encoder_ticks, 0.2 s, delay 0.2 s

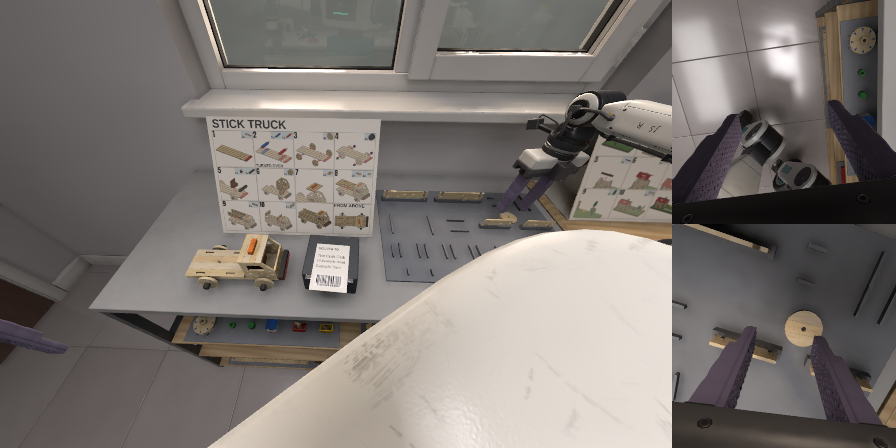R joints 83 105 -92 77 -85 82 -3, 241 -701 63, 0 2 -100, -44 -90 -2, 55. L joints 103 65 -95 120 -82 93 -70, 380 280 147, -1 1 -100, 82 -57 -1, 86. Torso joints 268. Base. Head -33 49. Camera 135 -43 499, 55 -36 -75, -55 -84 0
2996,3241,996,2920,1077,2984,2016,55,3219,2786,962,3417,1117,3110,1255,86,268,0,0,2048,1671,2602

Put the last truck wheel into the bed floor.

2977,3223,954,2859,1103,2926,1990,55,3220,2786,962,3417,1118,3111,1256,86,268,0,0,2048,1671,2602
